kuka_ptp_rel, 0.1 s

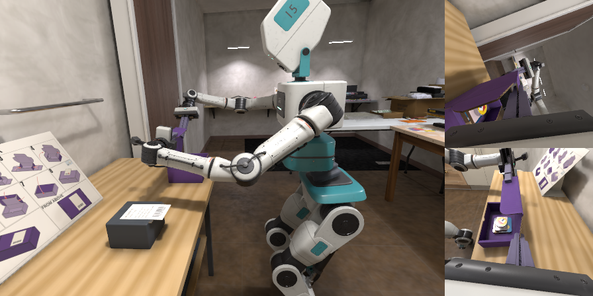R joints 79 36 -62 61 110 -81 -57, 615 -145 954, 10 70 -71, 98 -18 -3, 2. L joints 55 23 -31 56 127 -80 1, 590 54 998, 0 -100 0, -18 0 98, 2. Torso joints 284. Base. Camera 302 1004 1206, 9 -96 -27, -100 -8 -4

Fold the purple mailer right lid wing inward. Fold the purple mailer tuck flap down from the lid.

R: PTP_REL {A1 -0.25, A2 0.04, A3 -0.02, A4 0.08, A5 -0.04, A6 0.20, A7 -0.13}
R: GRIP(0.4)
L: PTP_REL {A1 0.11, A2 -0.51, A3 -0.40, A4 -1.67, A5 0.15, A6 -0.34, A7 -9.58}
L: GRIP(1.2)
SET_torso({t1 2.4})
